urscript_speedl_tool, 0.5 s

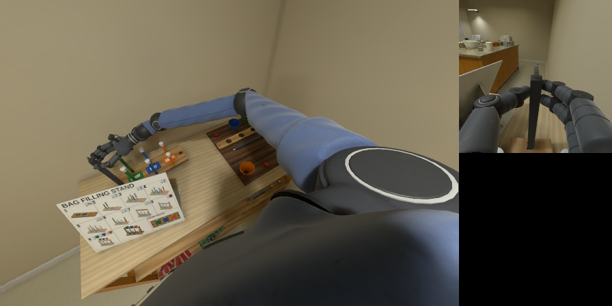R -625 609 397, -78 24 -59, -60 -1 80, 14, tips 0 -19 176, 15 17 178, -15 17 178. Base. Head -31 53. Camera 868, 0 80 60, 100 0 0

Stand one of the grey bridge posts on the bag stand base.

speedl(in_tool([-0.020, -0.002, 0.005, 0.00, 0.00, 0.00]), a=5)
rq_move(255)
set_thumb([0.000, 0.000, 0.000])
set_index([0.000, 0.000, 0.000])
set_middle([0.000, 0.000, 0.000])
set_base([0.000, 0.000, 0.000])
set_head([0.00, 0.00])
